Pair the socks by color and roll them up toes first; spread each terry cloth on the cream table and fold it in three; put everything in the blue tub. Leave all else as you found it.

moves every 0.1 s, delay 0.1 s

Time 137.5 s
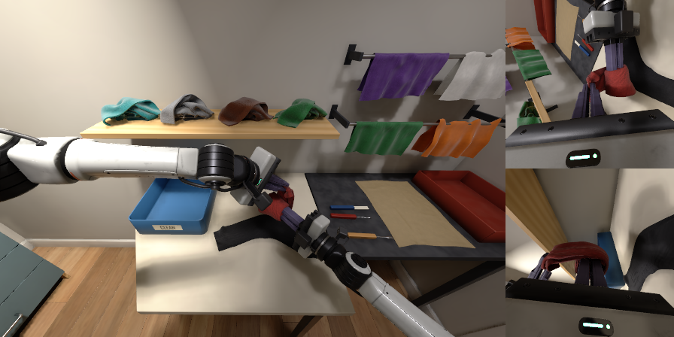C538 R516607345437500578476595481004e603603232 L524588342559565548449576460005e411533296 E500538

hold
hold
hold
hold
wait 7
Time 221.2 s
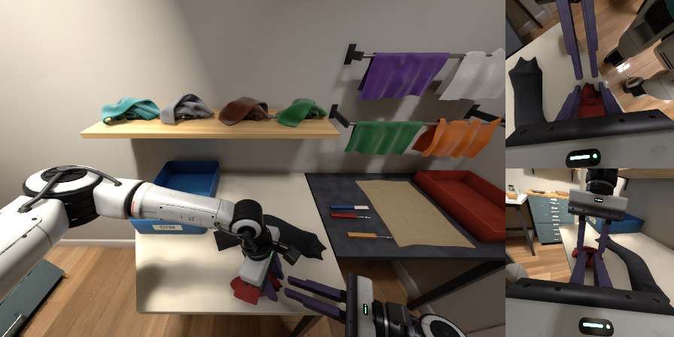C538 R521622289414531541543500590017e629573212 L516634291528595486457500410044e425551299 E500538

hold
L500494500
L499487500
L497479501
L496474502500500501500
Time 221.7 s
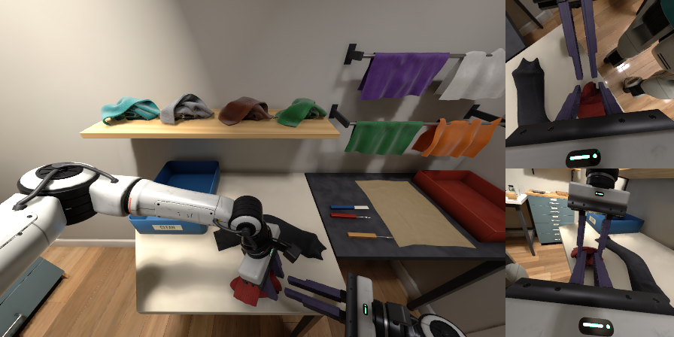C538 R521622289414531541543500590017e629573212 L516630291528595486457500410044e424550299 E500538

L492474504
L490477505501500501500
L490484505504500506500
L491490504506500512500
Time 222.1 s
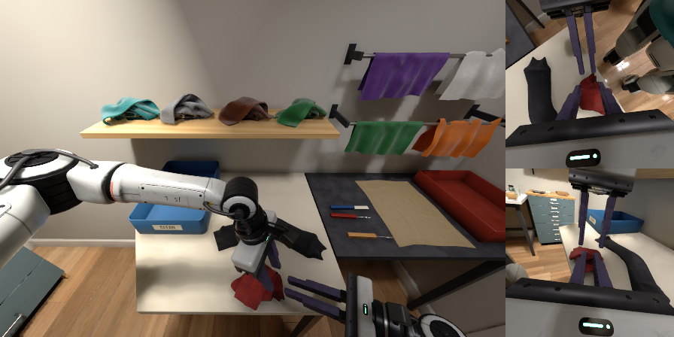C538 R521622289414531541543500590017e629573212 L512620293526596488457501410044e421543299 E500538

L493493504506500515500
L493495504506500515500
L494497503506500512500
L496499502504500508500
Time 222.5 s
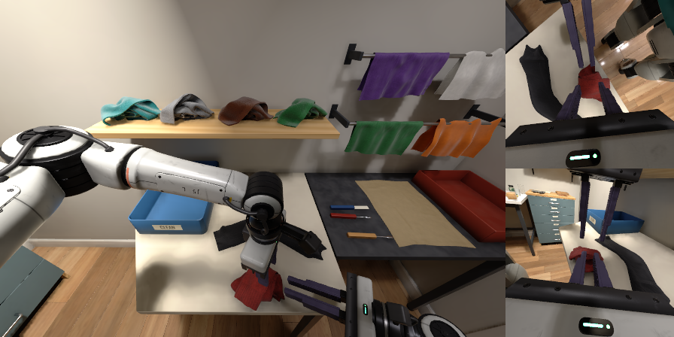C538 R521622289414531541543500590017e629573212 L509617295505600498457500410044e431535301 E500538

L498500500502500504500
L500500500
hold
hold
hold
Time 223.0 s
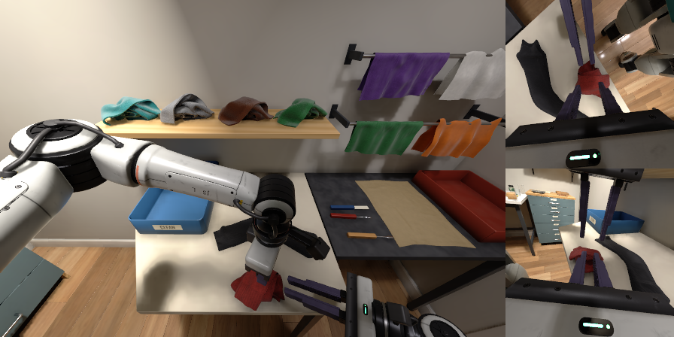C538 R521622289414531541543500590017e629573212 L509617295500600500457500410044e435533301 E500538

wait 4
L496505500500500500540e498499500
L493510500500501500540
L490516500500501500540
L489520501499500500540
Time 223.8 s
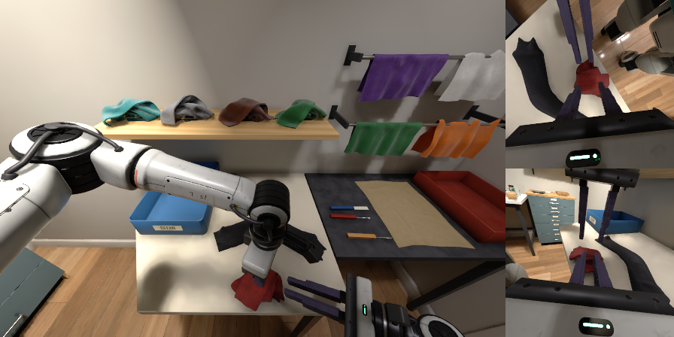C538 R521623289414531541543500590017e628574212 L507620295500600500456500410044e434534301 E500538

L490522501499500500540
L494522500500500500540
L497523500500500500540
L500523500500500500540
